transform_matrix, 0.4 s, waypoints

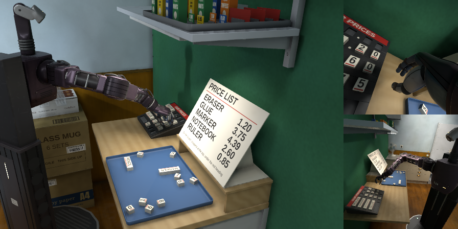R 399 -513 101, 16 -8 -98, 55 -82 15, 24, tips 13 22 104, 20 58 105, 5 58 105, -8 34 55, -18 32 50. Base. Camera -800 -1221 758, 80 45 -40, 49 -87 1
matrix: 0.822 0.548 0.157 0.399 0.563 -0.822 -0.081 -0.513 0.085 0.155 -0.984 0.101; gripper: 0.024; thumb: 0.013 0.022 0.104; index: 0.020 0.058 0.105; middle: 0.005 0.058 0.105; ring: -0.008 0.034 0.055; little: -0.018 0.032 0.050
base: 0.000 0.000 0.000

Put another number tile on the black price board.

matrix: 0.957 0.226 0.181 0.285 0.229 -0.973 0.005 -0.570 0.177 0.037 -0.983 0.076; gripper: 0.025; thumb: 0.013 0.021 0.104; ring: -0.008 0.034 0.056
